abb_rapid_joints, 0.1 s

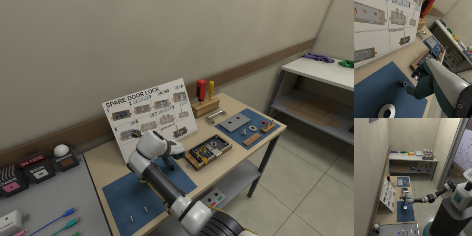R joints 42 7 61 -32 -95 78, 566 -400 868, 0 0 -100, 5 -100 0, 15, tips 15 25 124, 15 68 125, 6 43 74, -10 40 66, -21 40 59. Torso joints 338. Base. Camera 234 -66 1452, 52 -59 -61, -76 -65 -3
MoveAbsJ [42.2,7.2,61.2,-31.6,-95.2,78.2], vmax, fine, tool0;
g_MoveTo 15.3;
Set_thumb [14.6,25.5,124.3];
Set_index [14.9,68.1,125.2];
Set_middle [6.4,43.4,74.4];
Set_ring [-9.9,40.5,65.7];
Set_little [-21.1,39.5,59.0];
Set_torso [337.8];
Set_base [0.0,0.0,0.0];

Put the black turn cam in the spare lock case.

MoveAbsJ [42.1,7.2,61.0,-31.5,-94.8,78.3], vmax, fine, tool0;
g_MoveTo 15.2;
Set_thumb [14.7,25.4,124.3];
Set_index [14.7,68.1,125.1];
Set_middle [6.2,43.5,73.9];
Set_ring [-10.0,40.3,64.9];
Set_little [-20.9,39.6,59.1];
Set_base [0.1,0.0,0.0];
